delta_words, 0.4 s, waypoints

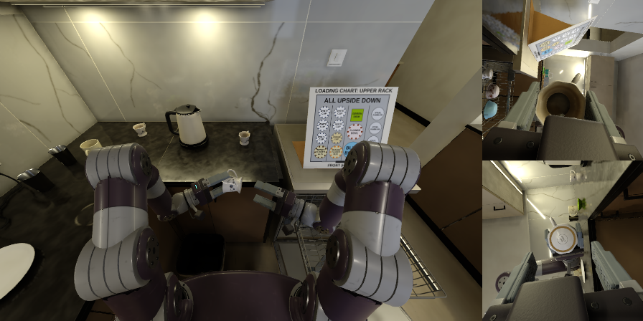R 61 477 342, -89 -2 46, 2 100 8, 83. L -55 475 391, 88 -8 47, -4 -99 -10, 67. Base. Head 0 43. Camera 1464, 0 68 73, 100 0 0

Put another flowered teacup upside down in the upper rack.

R left 67 up 1 away 35 ccw 2 L right 0 tipaway 0 close 10 B500500500
